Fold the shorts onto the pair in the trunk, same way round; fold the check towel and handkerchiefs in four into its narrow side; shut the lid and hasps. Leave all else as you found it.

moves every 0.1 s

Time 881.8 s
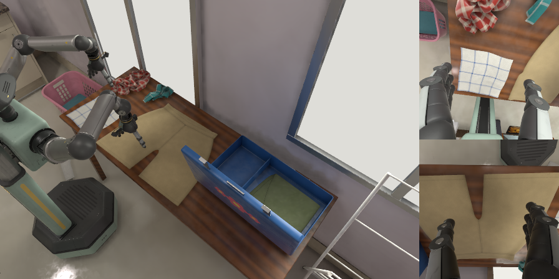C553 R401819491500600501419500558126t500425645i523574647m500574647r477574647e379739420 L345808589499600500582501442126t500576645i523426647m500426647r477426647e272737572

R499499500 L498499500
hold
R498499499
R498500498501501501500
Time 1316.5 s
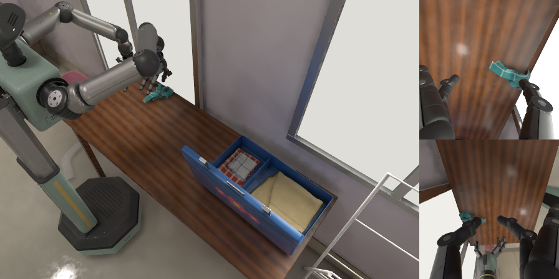C553 R437773547494600505434500425028t500476645i523602629m500522646r477602629e442683471 L387820598500600500556500583109t500565646i523397629m500438647r477398629e321714603

L501507500501504499500t500492499m500511499
L501509501501505499500t500494499m500510499
L502510500500505499500t500494500m500510500
L502511501500506500500t500493500m500511500
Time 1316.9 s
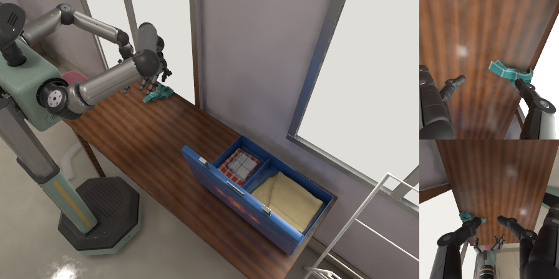C553 R437773547494600505434500425028t500476645i523602629m500522646r477602629e442683471 L388823599501600501561499579092t500558645i523398629m500449646r477398629e322716603

L502512500501507500500t500492500m500512501
L503512500501506499500t500491500m500512500
L502511500501506499500t500491500m500512500
L502511501501506499500t500491500m500512500
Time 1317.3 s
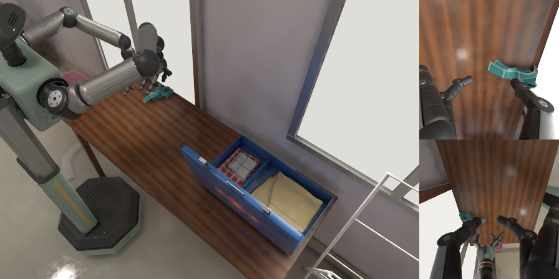C553 R437773547494600505434500425028t500476645i523602629m500522646r477602629e442683471 L390830599502600502570497572067t500549645i523398629m500464647r477398629e325719601

L502511501500506499500t500491500m500512500
L502511500500507499500t500491500m500512500
L502512500501507499500t500491500m500510500
L502512501501506499500t500490500m500505500
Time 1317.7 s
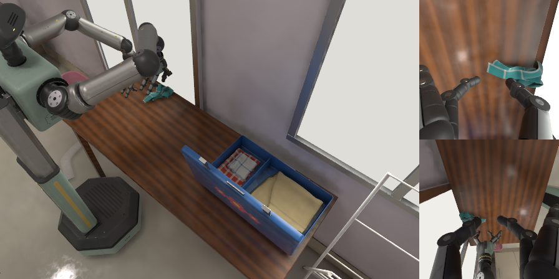C553 R437773547494600505434500425028t500476645i523602629m500522646r477602629e442683471 L392835600503600502577496564044t500539645i523398629m500477647r477398629e326722599

L503511501500506499500t500489500m500504500
L502511500500506500500t500488500
L502511500501506499500t500488500
L502511500501506499500t500498499m500504499
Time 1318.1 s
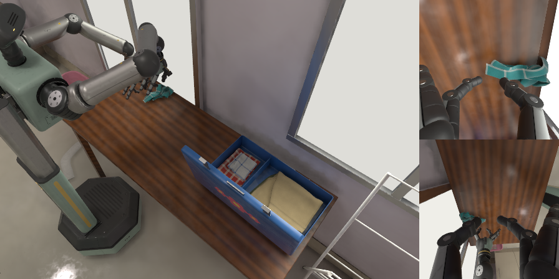C553 R437773547494600505434500425028t500476645i523602629m500522646r477602629e442683471 L393840600504600502582496558031t500528645i523398629m500480647r477398629e329725597

L501510500501506499500t500495498i500502501m500509497r500503502
L501508500501505499500t500497500i500500499m500499500r500499500
L501506501500504500500t500499500i500499499m500499500
L500505500500503500500t500495499i500501501m500504499r500501501
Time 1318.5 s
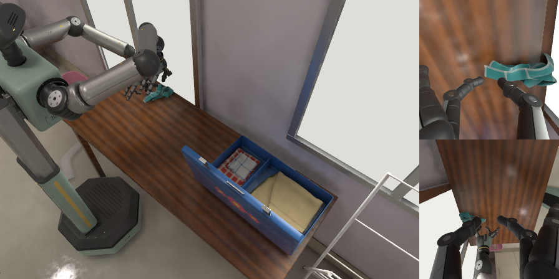C553 R437773547494600505434500425028t500476645i523602629m500522646r477602629e442683471 L395844600504600502586495551025t500525645i523398630m500483646r477397629e330728596

L500504500t500499500i500499499m500497501r500499500
L499502500500501499500m500499500
Lt500499501m500495502
Lm500497501r500499500
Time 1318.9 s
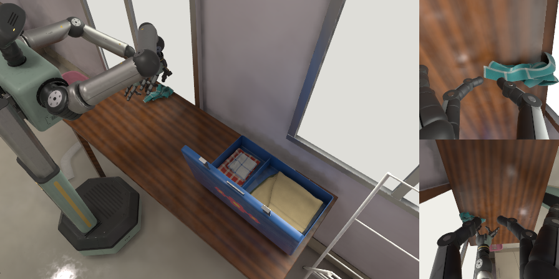C553 R437773547494600505434500425028t500476645i523602629m500522646r477602629e442683471 L395845600505600502587494549024t500523645i523398629m500481646r477397629e330729595

hold
Lt500499500
L499500500t500499500
L501503500500500501500r500499499
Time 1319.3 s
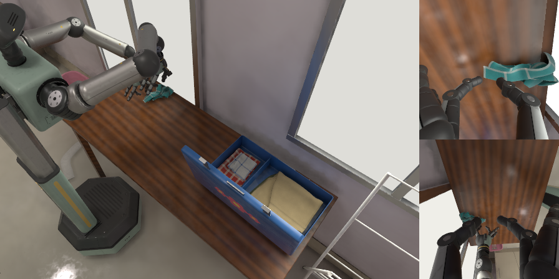C553 R437773547494600505434500425028t500476645i523602629m500522646r477602629e442683471 L395846601505600503587494549025t500522645i523398629m500480647r477399630e330729595

L502506500500500502500
L503509501499500502500
L504511501499500502500e511520484
L502513501499500502500
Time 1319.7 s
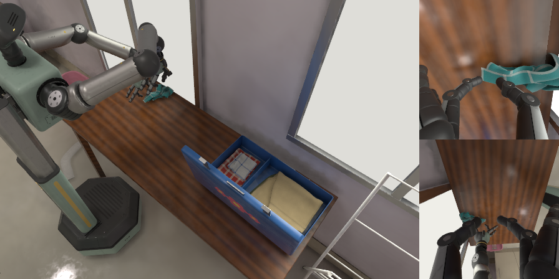C553 R437773546494600505434500425028t500476645i523602629m500522646r477602629e442683471 L397851601501600501587499549024t500522645i523398629m500480647r477399630e334734590

L501513501499500502500
L501513501
L500511499e506519486
L498509500
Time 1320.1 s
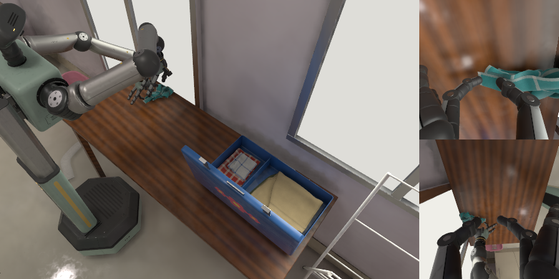C553 R437773546494600505434500425028t500476645i523602629m500522646r477602629e442683471 L398856601500600500587500549024t500522645i523398629m500480647r477399630e338741584

L497506500
hold
hold
hold
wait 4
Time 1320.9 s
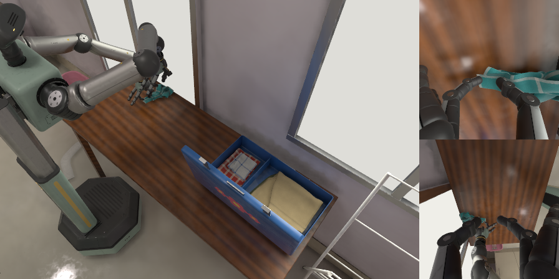C553 R437773547494600505434500425028t500476645i523602629m500522646r477602629e442683471 L398858601500600500587500549024t500522645i523398629m500480647r477399630e338743583

L497499499
L497500499
L498501500
L498502500
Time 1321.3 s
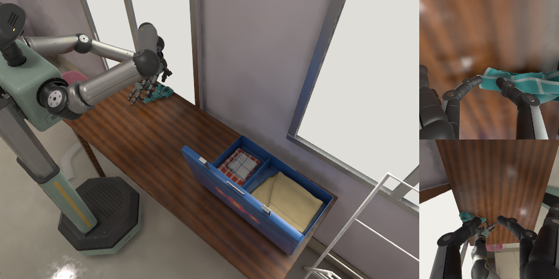C553 R437773547494600505434500425028t500476645i523602629m500522646r477602629e442683471 L398858601500600500587500549024t500522645i523398629m500480647r477399630e338744583

L498502499
L497502499
L497502499
L497502499
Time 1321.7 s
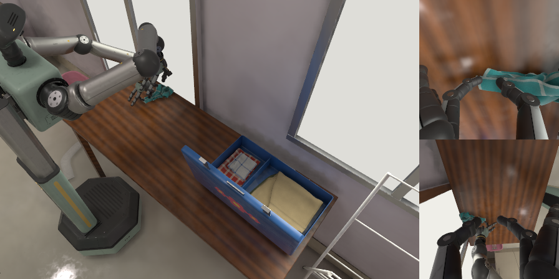C553 R437773546494600505434500425028t500476645i523602629m500522646r477602629e442683471 L398859601500600501587500549024t500522645i523398629m500480647r477399630e338744582

L497502499
hold
hold
L496502499
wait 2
Lt500498501m500503500
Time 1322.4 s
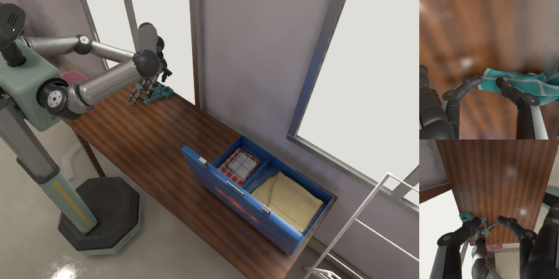C553 R437773546494600505434500425028t500476645i523602629m500522646r477602629e442683471 L398859601500600501587499549024t500521645i523398629m500480647r477399630e338745582

Lt500496500m500505500
Lm500505500
Lt500495500m500505500
Lm500505500
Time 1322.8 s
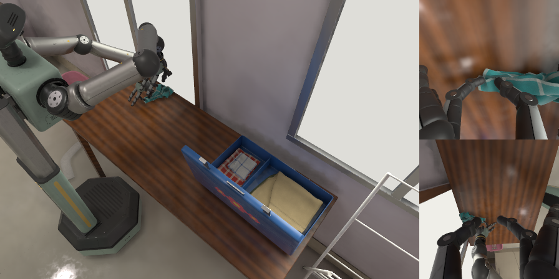C553 R437773546494600505434500425028t500476645i523602629m500522646r477602629e442683471 L398859602500600501587499549015t500518645i523398629m500485647r477399630e338745582

Lt500496500m500505500
Lt500496500m500506500
Lt500496500m500506500
Lt500496500m500506499
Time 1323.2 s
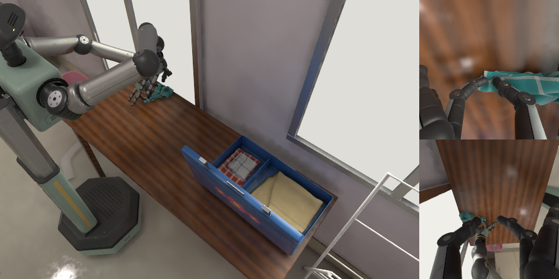C553 R437773546494600505434500425028t500476645i523602629m500522646r477602629e442683471 L398859602500600501587499549007t500515645i523398629m500490647r477399630e338745582

Lt500501500m500506499
Lm500506499
L496502498m500505500
Lm500505500
Lm500503500
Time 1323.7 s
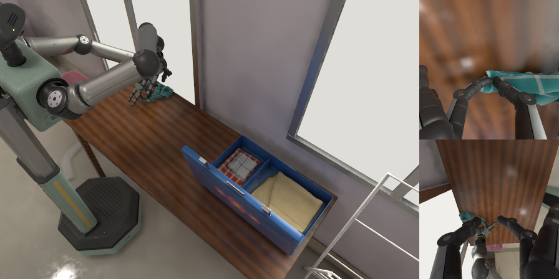C553 R437773546494600505434500425028t500476645i523602629m500522646r477602629e442683471 L398859601500600501587499549002t500516644i523398629m500497647r477399630e338745582

Lt500496499i500501501m500506497r500499499
Lt500490497i500503503m500513493r500502502
Lt500487495i500505504m500518489r500506505
Li500506505r500508506
Li500506505r500508506
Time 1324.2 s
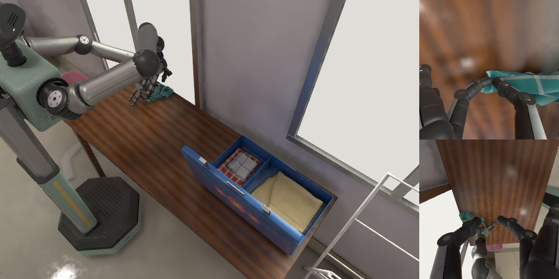C553 R437773546494600505434500425028t500476645i523602629m500522646r477602629e442683471 L398859601500600501587499549000t500515644i523402632m500498646r477404635e338745582

Li500506505m500517490r500507505
Li500507505r500507504
Li500507504r500507504
Li500507504r500506503
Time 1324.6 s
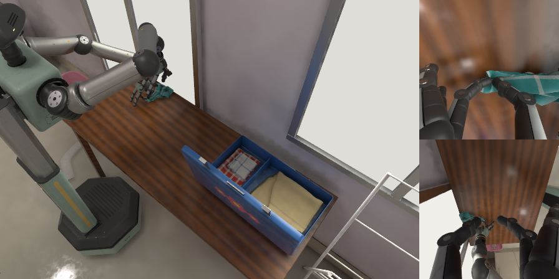C553 R437773546494600505434500425028t500476645i523602629m500522646r477602629e442683471 L398859601500600501587499549000t500515644i523409638m500498646r477413641e338745582

Li500507504r500506503
L496502499i500507504r500506503
Li500506503r500506503
Li500506503r500505502
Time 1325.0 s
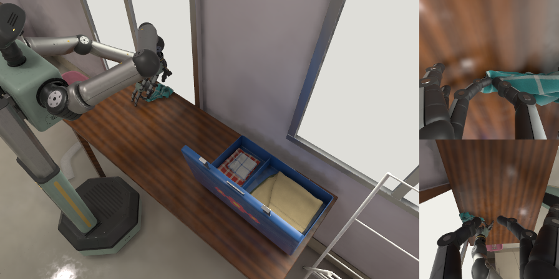C553 R437773546494600505434500425028t500476645i523602629m500522646r477602629e442683471 L398859601500600501587499549000t500515644i523417642m500498646r477419644e338745582

Li500505503
hold
hold
hold
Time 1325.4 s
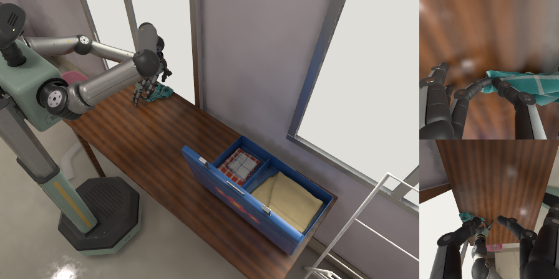C553 R437773546494600505434500425028t500476645i523602629m500522646r477602629e442683471 L398859601500600501587499549000t500515644i523422645m500498646r477423645e338745582

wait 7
L496500498
L496497498
L496493499
L497489500
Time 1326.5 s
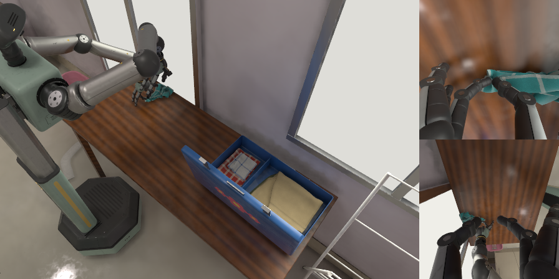C553 R437773547494600505434500425028t500476645i523602629m500522646r477602629e442683471 L398858601500600500587500549000t500514644i523422645m500498646r477423645e337743583

L497485499
L496483499499500500500
L494483499
L493482499499499501500
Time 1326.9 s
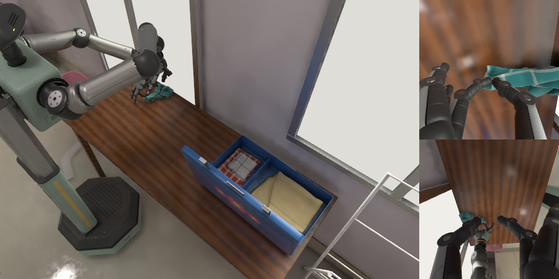C553 R437773546494600505434500425028t500476645i523602629m500522646r477602629e442683471 L397852601500600500587500549000t500514644i523422645m500498646r477423645e335738588

L492483499500498500500
L491484499500498500500
L489484498500498500500
L487484498500497500500
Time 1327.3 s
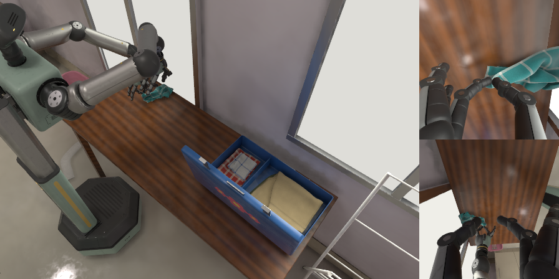C553 R437773547494600505434500425028t500476645i523602629m500522646r477602629e442683471 L393845601499600500586500552000t500514644i523422645m500498646r477423645e330732595

L485485498499497500500
L484485498499497500500
L482486497500497500500
L481487497500497500500
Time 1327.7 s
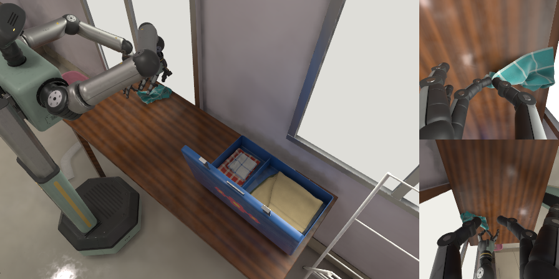C553 R437773547494600505434500425028t500476645i523602629m500522646r477602629e442683471 L387838600500600500583500556000t500514644i523422645m500498646r477423645e323728601

L481489497500497500500
L483491497
L486493498500499500500
L488495498499498501500
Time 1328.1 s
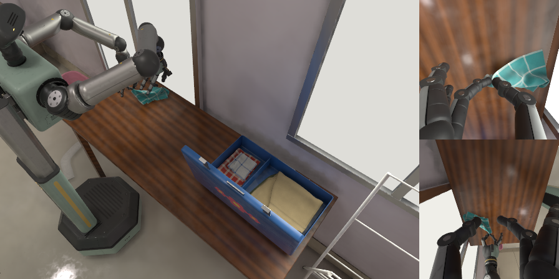C553 R437773547494600505434500425028t500476645i523602629m500522646r477602629e442683471 L380835599500600500581500558000t500514644i523422645m500498646r477423645e316725606

L490496498
L492497498
hold
hold
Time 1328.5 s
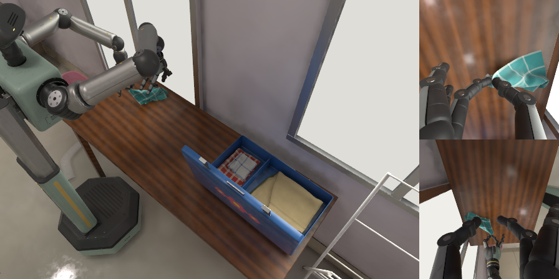C553 R437773547494600505434500425028t500476645i523602629m500522646r477602629e442683471 L377834598499600499580501559000t500514644i523422645m500498646r477423645e314724607

hold
hold
hold
L499500500
hold
hold
L499499499
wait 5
L496499500
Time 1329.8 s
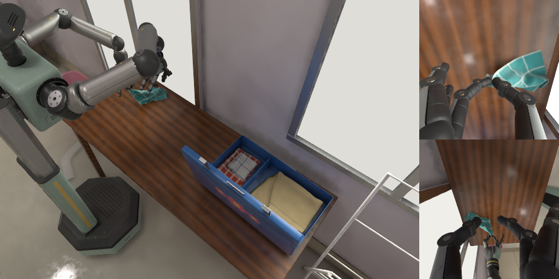C553 R437773547494600505434500425028t500476645i523602629m500522646r477602629e442683471 L377834598499600499581502559000t500514644i523422645m500498646r477423645e314724607

L494499500501499499500
L491499500
L488499500500499500500
L485500501
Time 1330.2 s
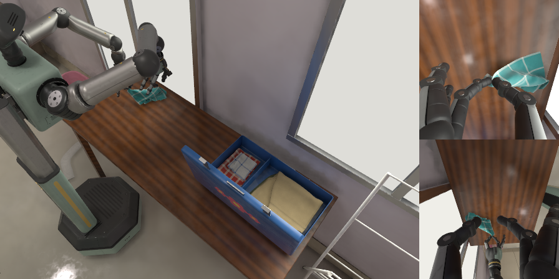C553 R437773547494600505434500425028t500476645i523602629m500522646r477602629e442683471 L374834598499600500580501560000t500514644i523422645m500498646r477423645e311724609

L483500501500499500500
L480500502500498500500
L478499502500498500500
L477499501500498500500
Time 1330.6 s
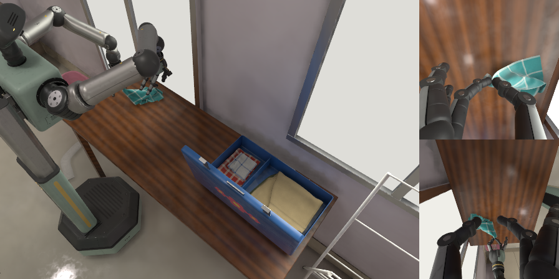C553 R437773547494600505434500425028t500476645i523602629m500522646r477602629e442683471 L366834599499600500578501562000t500514644i523422645m500498646r477423645e304724612

L477500501
L477500501500498500500e484497505
L478499501
L478499501500498499500
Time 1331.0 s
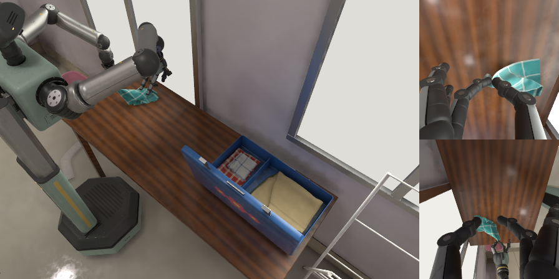C553 R437773547494600505434500425028t500476645i523602629m500522646r477602629e442683471 L357834600499600500577500564000t500514644i523422645m500498646r477423645e295722614

L477500502
L477500502500498500500
L477500501
L479500501501499500500
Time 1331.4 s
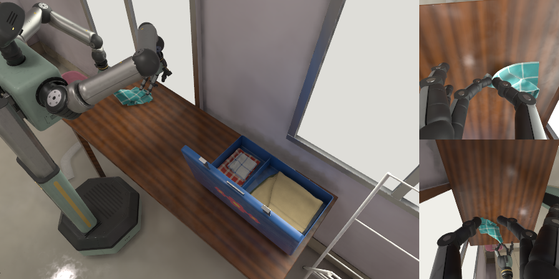C553 R437773547494600505434500425028t500476645i523602629m500522646r477602629e442683471 L346834601500600500575500566000t500515644i523422645m500498646r477423645e286722616

L483499501501498500500
L486499500
L488499501
L491499500
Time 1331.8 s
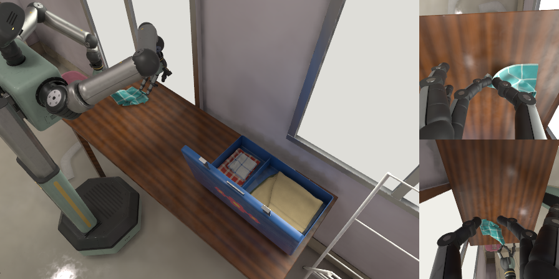C553 R437773547494600505434500425028t500476645i523602629m500522646r477602629e442683471 L340834602500600501574499567000t500515644i523422645m500498646r477423645e280722617

L493500500500499500500
hold
hold
hold
hold
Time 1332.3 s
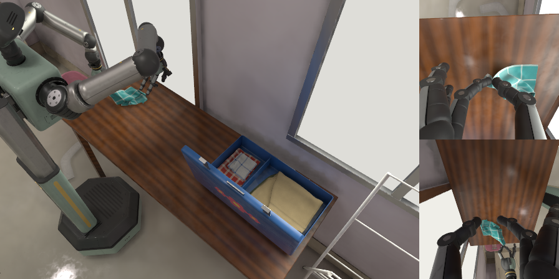C553 R437773547495600505434500425028t500476645i523602629m500522646r477602629e442683471 L338834602500600501573499568000t500515644i523422645m500498646r477423645e278722617

hold
L500498499
hold
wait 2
R497502500500502500500t500501500
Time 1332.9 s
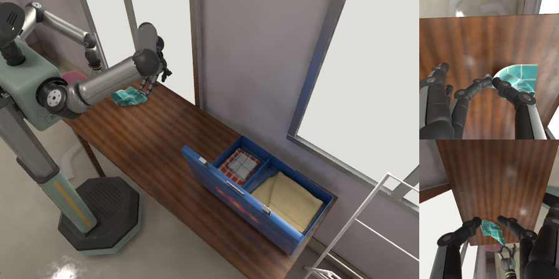C553 R437773547495600505434500425028t500476645i523602629m500522646r477602629e442683471 L338834602500600501573500568000t500515644i523422645m500498646r477423645e278722617

R494506502500504500500t500505499i500499500m500494499r500499501 L499498499
R492511505500505500500t500502500i500500499m500499500r500500499 L499497499500500499500
R489514506500507500500t500503499m500496499r500499500 L498497500
R486518508500509500500t500499500i500502498m500501501r500501499 L498496500
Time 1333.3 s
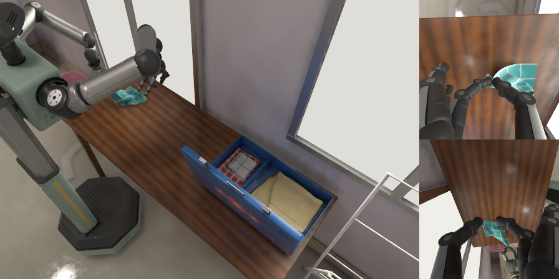C553 R434778549495600505428499430023t500479645i523599633m500519646r477601630e442685474 L338833602501600501573499568000t500515644i523422645m500498646r477423645e277722617

R483521510500511499500i500502498 L498495500499500500500
R480525511499513499500 L498494500
R478528513499514500500 L498494501
R476529515500515500500i500502498 L498494501499500499500
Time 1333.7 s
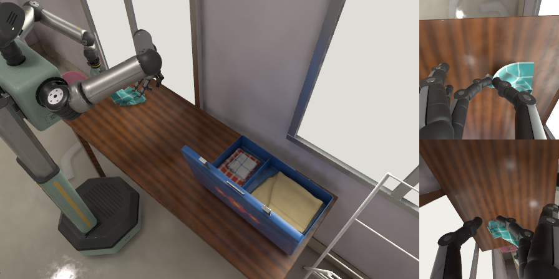C553 R426789554496600504416499445025t500478645i523597634m500520647r477603629e442692483 L338831602501600500573500568000t500515644i523422645m500498646r477423645e276721617

R476528515500515500500 L497494500
R475527514500515500500 L497493500
R475527514500515499500 L498493500
R475527515500515499500 L498494500499501499500
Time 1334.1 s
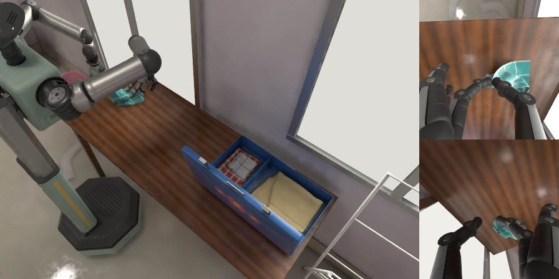C553 R416800561497600504407499464025t500478645i523596635m500520647r477603629e439701495 L337829603502600499573499568000t500515644i523422645m500498646r477423645e273719617

R474526516500515500500e486519528 L498494500
R474526516500515500500e484518527 L498494500e499496499
R474526515500514500500 L498494500e500494501
R473525515500511500500 L498493500
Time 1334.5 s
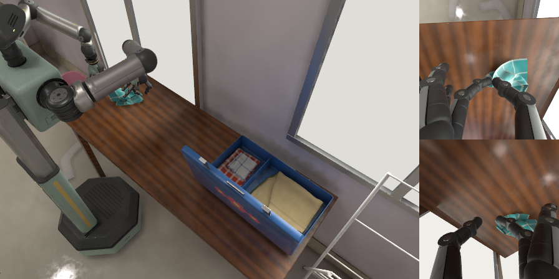C553 R404814569498600503401499489025t500478645i523596635m500520647r477603629e432710506 L336827603503600498574499568000t500515644i523422645m500498646r477423645e271717617

R473525516500508500500 L498493500499500499500
R473525516500504500500 L498494500
R471525516 L498494500
R470525516 L499493500
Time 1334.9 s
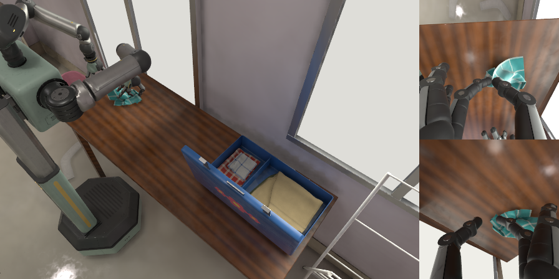C553 R391826577498600503400498497025t500478645i523596635m500520647r477603629e423719517 L335824604504600497574499568000t500514644i523422645m500498646r477423645e269716617

R470524516 L499493500499500500500
R469523517 L499493500499500499500
R468523517 L499493500
R471520515e467516517 L498494499
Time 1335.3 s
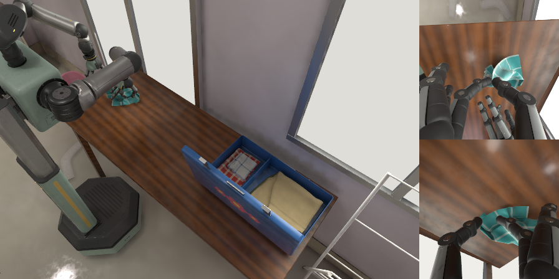C553 R378837585498600503400499496025t500478645i523596635m500520647r477603629e409729527 L335821604505600496574499568000t500514644i523422645m500498646r477423645e267715617

R475517513e469513514 L498495499
R479514510 L499496499499500500500
R483512507 L499497499
R487508507 L500496499
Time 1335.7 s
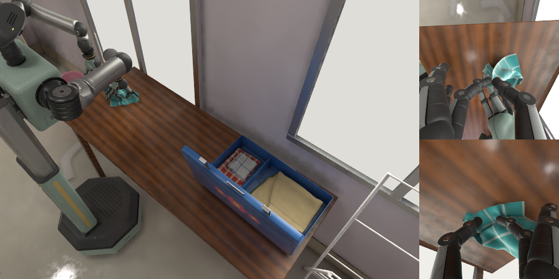C553 R368844591498600503400499496025t500478645i523596635m500520647r477603629e398734532 L334820605505600495574500568000t500514644i523422645m500498646r477423645e266714617

R490505504
R495502501
hold
hold
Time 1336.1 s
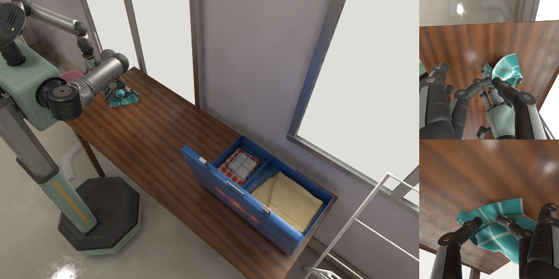C553 R365846592499600503400499496025t500478645i523596635m500520647r477603629e394736533 L334820605505600495574500568000t500514644i523422645m500498646r477423645e266714617

hold
hold
hold
R501499498
R502499498
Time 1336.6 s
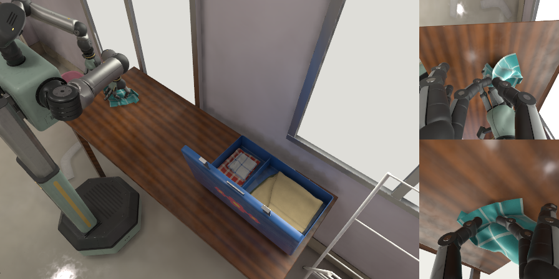C553 R365846592498600503400499496025t500478645i523596635m500520647r477603629e395736533 L334820605505600495574500568000t500514644i523422645m500498646r477423645e266714617

hold
hold
R500499498
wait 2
R496499497501500500500 L499500501500500499500
